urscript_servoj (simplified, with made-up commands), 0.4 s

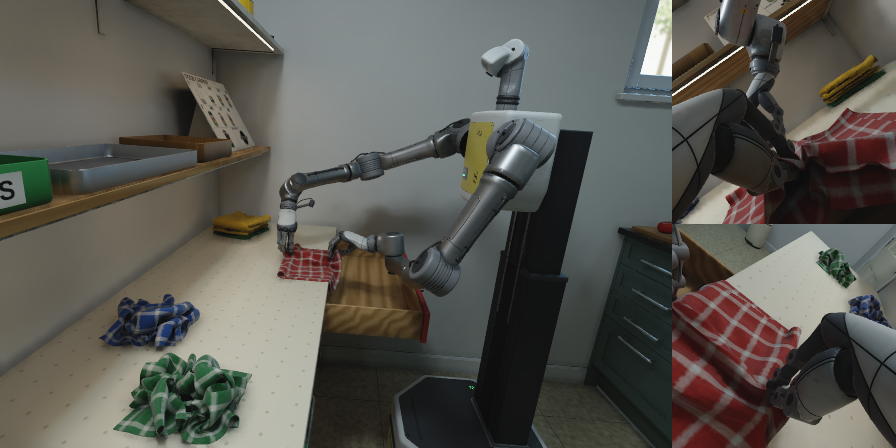R joints 60 31 -61 61 103 -61 -67, 717 -107 850, 1 4 -100, -4 100 3, 0, tips 17 43 134, 26 54 136, 2 52 134, -11 50 131. L joints 29 13 -81 86 -53 -67 98, 552 -111 845, 65 -15 -74, -72 18 -67, 0, tips 18 -45 134, 25 -55 134, 4 -50 133, -11 -51 131. Torso joints 801. Base. Camera 519 1192 1313, 2 -96 -26, -100 -4 7
right: servoj([1.0486, 0.5437, -1.0576, 1.0589, 1.8007, -1.0642, -1.1622])
right: rq_move(255)
right: set_thumb([0.017, 0.043, 0.134])
right: set_index([0.026, 0.054, 0.136])
right: set_middle([0.002, 0.052, 0.134])
right: set_ring([-0.011, 0.050, 0.131])
left: servoj([0.5086, 0.2304, -1.4089, 1.5084, -0.9249, -1.1642, 1.7178])
left: rq_move(255)
left: set_thumb([0.018, -0.045, 0.134])
left: set_index([0.025, -0.055, 0.134])
left: set_middle([0.004, -0.050, 0.133])
left: set_ring([-0.011, -0.051, 0.131])
set_torso([0.801])
set_base([0.000, 0.000, 0.0000])

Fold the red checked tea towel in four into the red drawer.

right: servoj([1.0533, 0.5486, -1.0530, 1.0660, 1.8024, -1.0718, -1.1544])
right: set_thumb([0.022, 0.079, 0.114])
right: set_index([0.019, 0.031, 0.125])
right: set_middle([0.006, 0.041, 0.128])
right: set_ring([-0.011, 0.052, 0.131])
left: servoj([0.5115, 0.2298, -1.3984, 1.5407, -0.9079, -1.1746, 1.6853])
left: set_thumb([0.023, -0.082, 0.113])
left: set_index([0.021, -0.036, 0.125])
left: set_middle([0.005, -0.044, 0.129])
left: set_ring([-0.011, -0.051, 0.132])
set_base([0.000, 0.000, -0.0004])
